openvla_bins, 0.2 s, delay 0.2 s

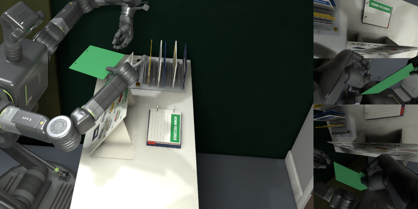R -192 -137 1658, -64 -46 62, 25 64 72, 0, tips 15 39 124, 24 51 126, 7 52 125, -10 43 56, -22 42 51. L -179 -265 1799, -60 72 -36, -34 -63 -69, 10, tips 15 -35 124, 24 -60 125, 7 -59 125, -10 -41 63, -21 -39 59. Base. Camera 1383, 9 -73 -68

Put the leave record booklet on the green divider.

168 141 117 138 159 154 2 128 128 128 128 128 128 128 128 128 128 128 128 128 128 128 161 120 153 142 162 115 25 128 128 128 128 128 128 128 128 128 128 128 129 128 128 128 128 128 128
